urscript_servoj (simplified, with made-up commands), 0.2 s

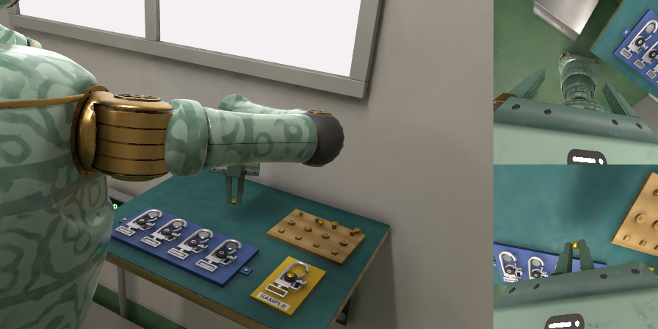R joints 85 52 -90 96 109 -96 67, 504 -290 71, 1 0 -100, 13 -99 0, 14. L joints 128 29 -113 135 126 -79 121, 318 99 199, 0 0 -100, 1 -100 0, 110. Torso joints 305. Camera -477 -493 629, 89 16 -42, 21 -98 6
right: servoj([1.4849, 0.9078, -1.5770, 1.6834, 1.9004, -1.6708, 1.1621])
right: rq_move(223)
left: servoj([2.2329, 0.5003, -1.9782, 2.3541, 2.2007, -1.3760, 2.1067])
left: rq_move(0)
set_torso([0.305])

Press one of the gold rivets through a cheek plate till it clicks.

right: servoj([1.4939, 0.8424, -1.6062, 1.7873, 1.8855, -1.6813, 1.3373])
right: rq_move(239)
left: servoj([2.2329, 0.5012, -1.9784, 2.3545, 2.1999, -1.3759, 2.1064])
